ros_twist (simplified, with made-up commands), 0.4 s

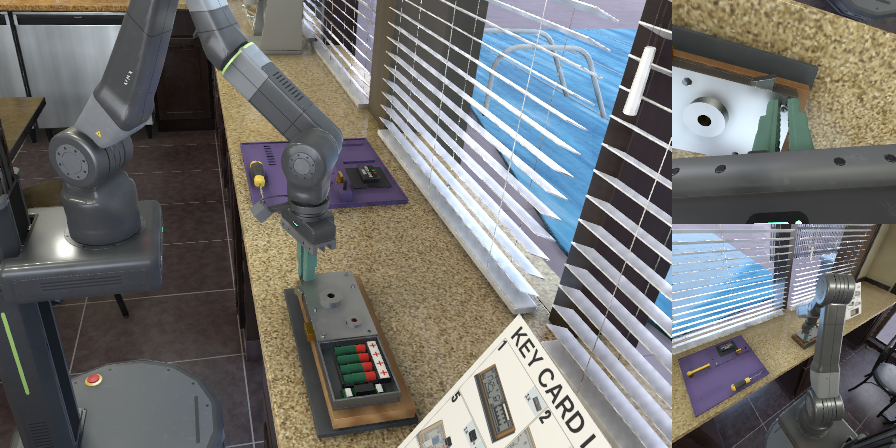R 439 -309 939, 0 0 -100, -33 94 0, 7. Base. Camera 261 -1140 1544, 23 83 -51, 97 -24 5

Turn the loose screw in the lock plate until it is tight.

twist: {linear: {x: 0.000, y: 0.000, z: 0.000}, angular: {x: 0.00, y: 0.00, z: -2.07}}
gripper: {position: 0.000}
cmd_vel: {linear: {x: 0.000, y: 0.000}, angular: {z: 0.000}}
